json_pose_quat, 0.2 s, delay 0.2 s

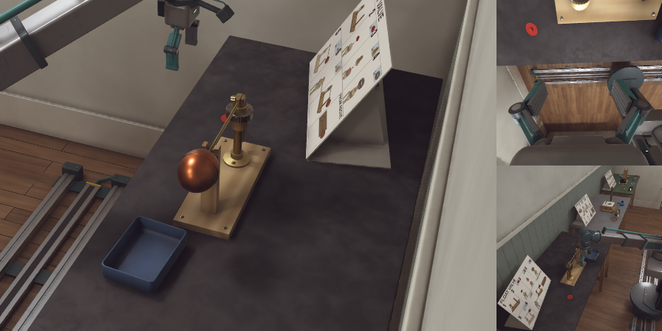R 598 552 249, 0 0 -100, 0 -100 0, 96. Camera 1102 -753 1092, -20 75 -63, 95 30 5
{"arm": {"position": [0.598, 0.552, 0.249], "rotation": [0.000, -1.000, 0.000, 0.002], "gripper": 0.096}}

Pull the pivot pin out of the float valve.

{"arm": {"position": [0.688, 0.551, 0.265], "rotation": [0.000, -1.000, 0.000, 0.000]}}
